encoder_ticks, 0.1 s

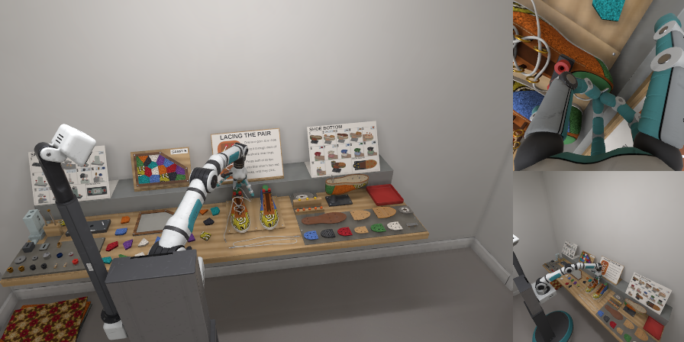R joints 25 61 44 9 75 -4, 739 -279 130, 7 14 -99, 92 -40 1, 4, tips 0 -9 132, 103 -33 136, 7 7 134, -7 8 134, -104 -34 137. Torso joints 692. Base. Camera -833 -279 1203, 85 -6 -53, -10 -99 -5
2336,2744,2544,2151,2901,2003,4,0,-9,132,103,-33,136,7,7,134,-7,8,134,-104,-34,137,692,0,0,2048

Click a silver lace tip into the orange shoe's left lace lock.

2336,2740,2531,2151,2918,2006,0,0,-6,129,97,-31,140,3,4,130,-3,4,130,-98,-32,141,692,0,0,2048
